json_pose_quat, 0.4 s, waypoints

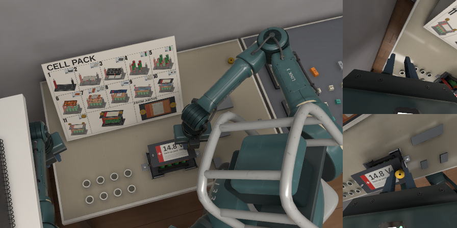R 326 -85 902, 0 1 -100, -58 -81 0, 23. L 568 273 917, -1 0 -100, -20 -98 0, 26. Base. Camera 11 309 2144, 32 -31 -90, -67 -74 2
{"right": {"position": [0.326, -0.085, 0.902], "rotation": [0.002, -0.953, 0.304, 0.001], "gripper": 0.023}, "left": {"position": [0.568, 0.273, 0.917], "rotation": [0.001, -0.995, 0.103, 0.003], "gripper": 0.026}, "base": [0.000, 0.000, 0.000]}

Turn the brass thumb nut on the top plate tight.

{"right": {"gripper": 0.038}}
